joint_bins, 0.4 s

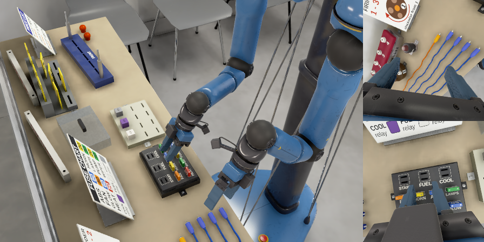R joints -31 -5 112 -15 -81 30, 470 -52 104, 51 0 -86, -1 -100 -1, 36. L joints 8 -1 139 0 -108 102, 459 271 255, 50 7 -87, -81 -33 -49, 94. Torso joints 718. Base. Camera 846 779 1216, -32 -61 -72, -89 45 1

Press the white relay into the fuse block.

182 124 130 153 140 76 113 129 128 128 128 128 128 255 128 128 128 128
